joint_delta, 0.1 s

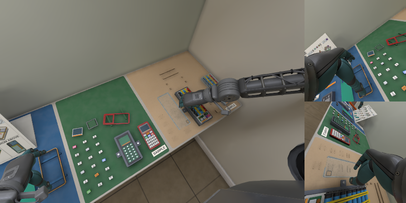R joints 12 88 -58 127 51 -16 -11, 348 -292 895, 20 -7 -98, 49 87 4, 18, tips 15 23 124, 15 68 126, 6 44 75, -10 40 66. L joints -31 46 9 142 26 -71 32, 368 312 979, 0 1 -100, -100 0 0, 96, tips 15 12 123, 21 -106 124, 4 -106 125, -13 -107 122. Torso joints 452. Base. Camera 184 50 1499, 39 -30 -87, -51 -86 7

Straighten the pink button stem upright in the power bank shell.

R470523497526221503795494t500503499i500494498m500500499r500500500 B500500500
